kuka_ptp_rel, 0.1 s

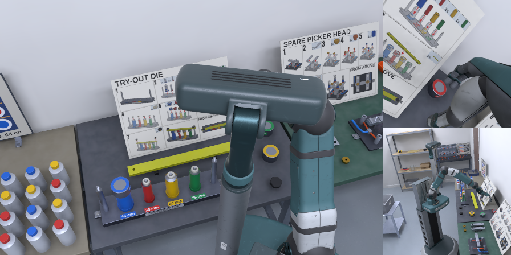R joints -35 27 101 15 0, 546 363 142, 1 0 -100, 81 58 1, 68, tips 15 5 125, 22 88 125, 4 88 126. Torso joints 625. Base. Camera -392 78 1166, 56 30 -77, 46 -89 -1

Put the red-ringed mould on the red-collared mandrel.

PTP_REL {A1 0.40, A2 4.10, A3 -4.14, A4 0.17, A5 0.37}
GRIP(68.0)
